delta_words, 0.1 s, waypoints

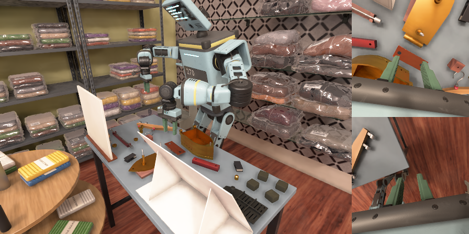R -225 414 1438, 1 100 -1, -51 1 86, 30. L -42 464 882, 0 100 0, -79 0 61, 48. Base. Camera 609, -1 40 91, 100 3 0

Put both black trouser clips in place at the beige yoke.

R right 0 tipaway 0 L left 1 down 1 away 1 B500500505
